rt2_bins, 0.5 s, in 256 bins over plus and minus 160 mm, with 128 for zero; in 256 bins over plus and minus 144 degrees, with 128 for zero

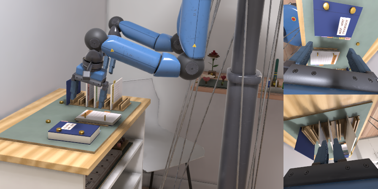R 456 -185 1001, 4 50 -87, -100 8 0, 18. L 418 245 992, 17 -16 -97, 98 -8 19, 94. Base. Camera 11 1573 1412, 16 -95 -27, -98 -17 4

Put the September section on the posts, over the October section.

0 129 143 102 128 128 128 207 128 128 128 128 128 128 0 128 128 128
